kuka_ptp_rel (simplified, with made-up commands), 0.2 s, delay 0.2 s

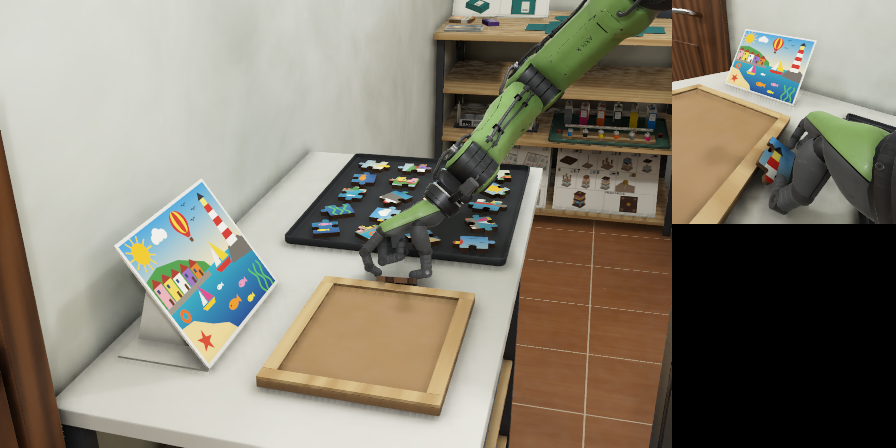R joints -25 46 109 -50 98, 409 -410 10, 38 18 -91, 54 -84 6, 27, tips 16 19 108, 16 77 109, 6 45 63, -10 43 56. Torso joints 754. Base. Camera 1308 323 623, -66 -63 -40, -68 73 -3

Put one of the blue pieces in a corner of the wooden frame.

PTP_REL {A1 -0.04, A2 0.03, A3 0.06, A4 -0.03, A5 0.03}
GRIP(27.8)
SET_index({index_x 0.1, index_y 2.4, index_z 0.7})
SET_middle({middle_x 0.0, middle_y -0.8, middle_z 3.0})
SET_ring({ring_x 0.0, ring_y -0.8, ring_z 2.4})
